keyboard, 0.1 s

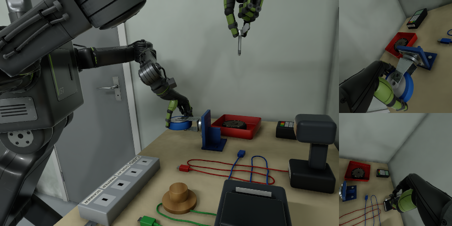R 186 -33 585, 0 100 -1, 91 0 42, 4, tips 15 33 124, 16 59 126, 7 45 62, -10 43 56, -22 42 51. L 19 264 788, -1 100 1, -82 -1 -57, 94, tips 14 10 123, 21 -100 126, 4 -98 126, -13 -96 122, -28 -97 106. Base. Camera 351, -2 28 96, 100 8 0

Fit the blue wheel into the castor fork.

R> x4 L> d2 x15
